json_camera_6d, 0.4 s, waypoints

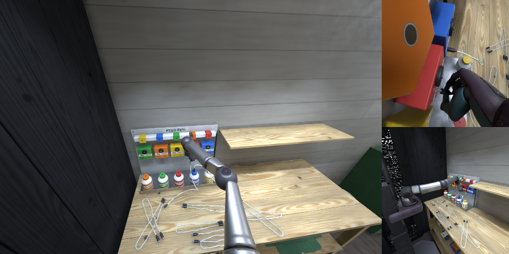R -17 240 1027, -45 50 74, 87 44 23, 0, tips 15 35 105, 19 57 108, 6 45 63, -10 43 56, -22 42 51. Base. Camera 929, 0 -88 -47
{"arm": {"position": [-0.017, 0.240, 1.027], "rotation": [0.213, -0.748, 0.628, 0.870, 0.439, 0.227], "gripper": 0.000, "thumb": [0.015, 0.035, 0.105], "index": [0.019, 0.057, 0.108], "middle": [0.006, 0.045, 0.063], "ring": [-0.010, 0.043, 0.056], "little": [-0.022, 0.042, 0.051]}, "base": [0.000, 0.000, 0.000]}

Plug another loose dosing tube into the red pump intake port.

{"arm": {"position": [-0.016, 0.238, 1.031], "rotation": [0.217, -0.746, 0.630, 0.870, 0.440, 0.221], "gripper": 0.000, "thumb": [0.023, 0.056, 0.093], "index": [0.023, 0.037, 0.094], "middle": [0.006, 0.045, 0.062], "ring": [-0.010, 0.043, 0.055], "little": [-0.022, 0.042, 0.049]}, "base": [0.001, 0.000, -0.001]}
